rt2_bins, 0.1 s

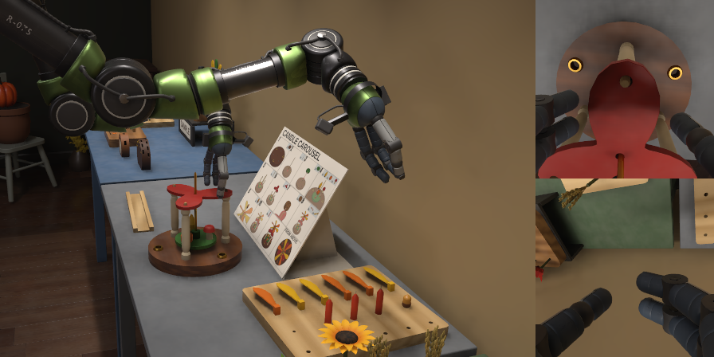R 818 -243 386, 45 -28 -85, -11 93 -36, 19, tips 0 -19 146, 12 18 146, -12 18 147. L 523 245 185, -8 0 -100, 25 -97 -2, 71, tips 0 45 145, 12 -43 147, -12 -43 147. Base. Camera 539 -1180 685, 7 95 -32, 100 -7 3

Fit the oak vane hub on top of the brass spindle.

0 128 128 128 128 128 128 216 128 128 128 128 128 128 128 128 128 130 131 132 129 128 136 106 128 128 128 128 128 128 128 128 128 128 128 128
